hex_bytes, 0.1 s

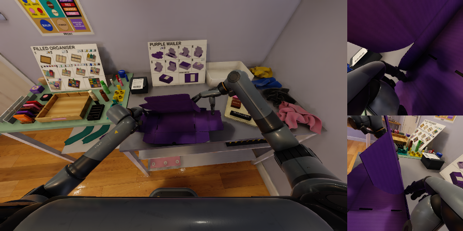R 156 485 416, -16 94 -30, -89 -1 46, 96, tips 16 -13 122, 29 106 123, 6 107 125, -18 107 121. L -195 575 400, 0 100 2, -20 2 -98, 61, tips 16 8 123, 28 -96 125, 6 -44 72, -13 -40 64. Base. Head 0 53. Camera 591, 0 79 61, 100 0 0

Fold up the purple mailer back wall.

83D7DF8958367A87B80008008008008057EC7FE800800800800800800800800800800800800850800800800800800800800800800800800800800800800800800
